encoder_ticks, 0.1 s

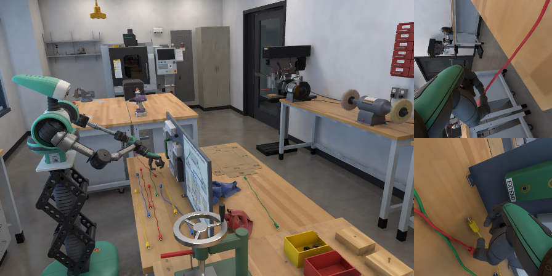R joints 47 3 -63 65 -6 -78 39, 576 -30 29, 10 -48 -87, 99 16 3, 14, tips 17 26 106, 17 68 108, 6 44 74, -10 40 66, -22 39 59. L joints 26 67 -53 110 4 -78 44, 441 434 58, -5 68 -73, -100 -9 -1, 0, tips 18 -36 106, 20 -51 107, 6 -44 66, -10 -42 58, -22 -41 53. Torso joints 381. Base. Camera 368 -1917 854, 27 91 -31, 95 -30 -4
2582,2082,1337,2791,1981,1159,2487,14,17,26,106,17,68,108,6,44,74,-10,40,66,-22,39,59,2344,2814,1443,3305,2096,1159,2550,0,18,-36,106,20,-51,107,6,-44,66,-10,-42,58,-22,-41,53,381,0,0,2048

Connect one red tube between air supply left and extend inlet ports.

2557,2125,1291,2882,1932,1109,2472,9,17,30,106,17,63,108,6,44,74,-10,40,65,-21,40,60,2345,2814,1443,3305,2096,1159,2550,0,18,-40,104,20,-47,105,6,-44,65,-10,-42,58,-21,-41,52,382,0,0,2048
